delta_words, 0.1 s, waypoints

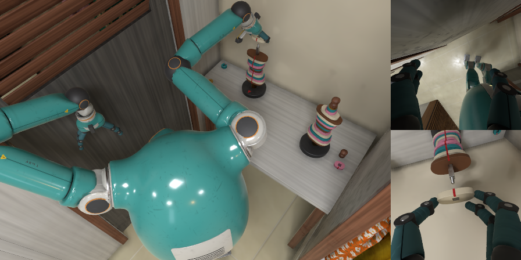R 191 774 989, 40 80 45, -65 -10 75, 58, tips 0 -42 146, 12 41 147, -12 25 145. L -443 836 554, -9 100 3, 93 8 36, 126, tips 0 75 145, 12 -74 147, -12 -74 147. Base. Camera 1113, -9 82 56, 99 10 0

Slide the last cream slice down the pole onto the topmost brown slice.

R right 1 down 14 near 1 tipnear 1 close 14t500507499i500486498m500502500 L left 1 up 1 away 1 tipaway 0 B500501500
